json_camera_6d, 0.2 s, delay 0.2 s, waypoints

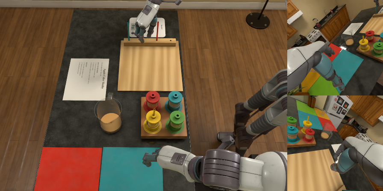R 9 -282 1253, -3 56 83, -71 57 -42, 13, tips 21 35 154, 23 81 155, 9 54 93. L 87 235 834, 0 53 85, 90 36 -23, 119, tips 21 14 152, 30 -130 154, 6 -130 154. Base. Camera 1125, 1 -54 -84
{"right": {"position": [0.009, -0.282, 1.253], "rotation": [0.706, 0.597, -0.380, -0.707, 0.571, -0.416], "gripper": 0.013, "thumb": [0.021, 0.035, 0.154], "index": [0.023, 0.081, 0.155], "middle": [0.009, 0.054, 0.093]}, "left": {"position": [0.087, 0.235, 0.834], "rotation": [0.429, -0.763, 0.483, 0.903, 0.365, -0.226], "gripper": 0.119, "thumb": [0.021, 0.014, 0.152], "index": [0.030, -0.130, 0.154], "middle": [0.006, -0.130, 0.154]}, "base": [0.000, 0.000, 0.000]}

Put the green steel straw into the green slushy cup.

{"right": {"position": [0.000, -0.373, 1.309], "rotation": [0.709, 0.591, -0.385, -0.703, 0.546, -0.456], "gripper": 0.013, "thumb": [0.021, 0.036, 0.154], "index": [0.023, 0.080, 0.155], "middle": [0.009, 0.054, 0.091]}, "left": {"position": [0.088, 0.235, 0.834], "rotation": [0.429, -0.763, 0.484, 0.903, 0.363, -0.228], "gripper": 0.119, "thumb": [0.021, 0.014, 0.152], "index": [0.030, -0.130, 0.154], "middle": [0.006, -0.130, 0.154]}, "base": [0.001, -0.001, 0.000]}
